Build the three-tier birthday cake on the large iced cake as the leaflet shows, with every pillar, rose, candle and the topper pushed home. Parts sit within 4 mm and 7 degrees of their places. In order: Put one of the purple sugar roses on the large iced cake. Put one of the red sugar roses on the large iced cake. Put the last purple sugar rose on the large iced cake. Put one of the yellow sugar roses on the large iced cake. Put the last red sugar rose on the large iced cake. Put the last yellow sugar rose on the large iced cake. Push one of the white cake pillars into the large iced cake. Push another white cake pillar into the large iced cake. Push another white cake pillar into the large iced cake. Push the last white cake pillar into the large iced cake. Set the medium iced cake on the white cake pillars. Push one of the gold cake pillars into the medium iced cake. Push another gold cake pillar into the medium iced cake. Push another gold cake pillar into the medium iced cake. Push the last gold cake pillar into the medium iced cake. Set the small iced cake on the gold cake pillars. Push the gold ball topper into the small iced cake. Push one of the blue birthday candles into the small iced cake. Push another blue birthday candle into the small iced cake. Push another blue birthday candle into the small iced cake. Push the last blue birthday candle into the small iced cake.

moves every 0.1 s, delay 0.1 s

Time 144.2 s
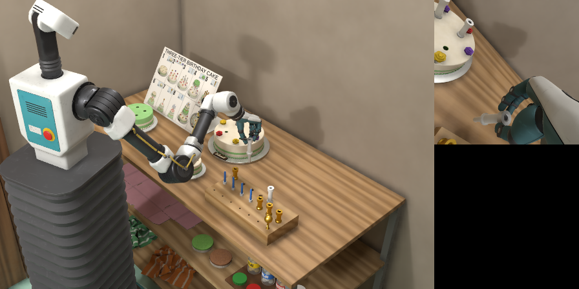C534 R534802710515598485570501572019t515527624i524560625m506562625r490541560l478540555e468789642

R481495554501483500500
R481496553501483499500
R481497553501484499500
R481498553500484500500
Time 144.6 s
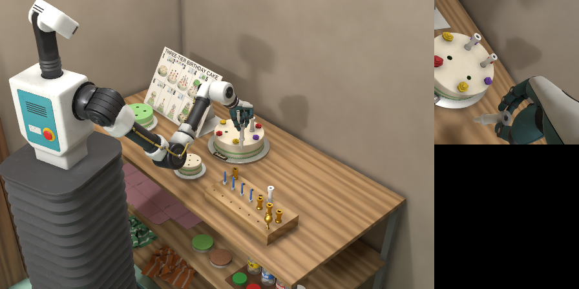C534 R528801729518598489553500585019t515527624i524560625m506562625r490541560l478540555e462788657

R482499552500484500500
R482500552500484500500
R482502550501484500500
R483503546501486500500
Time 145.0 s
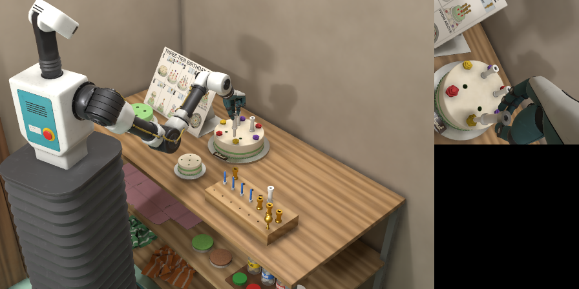C534 R521802751519598492533501594019t515527624i524560625m506562625r490541560l478540555e457782674

R485505539501488500500
R487506533501490499500
R490508525501492499500
R492510518501494500500
